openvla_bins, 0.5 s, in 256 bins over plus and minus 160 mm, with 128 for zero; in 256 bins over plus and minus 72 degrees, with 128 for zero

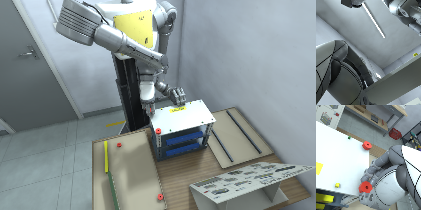R -33 24 820, 3 70 71, -4 71 -70, 18, tips 16 33 134, 26 66 135, 7 68 135, -11 45 63. L 116 0 845, 28 74 -61, 0 64 77, 25, tips 11 -2 133, 22 -42 120, 5 -43 116, -11 -40 117. Base. Camera 871, -2 -71 -71

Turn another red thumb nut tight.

129 128 129 130 197 197 8 128 128 128 128 128 128 128 128 128 127 129 126 129 128 128 128 128 128 60 128 128 128 128 128 128 128 128 128 128 125 126 128 128 128
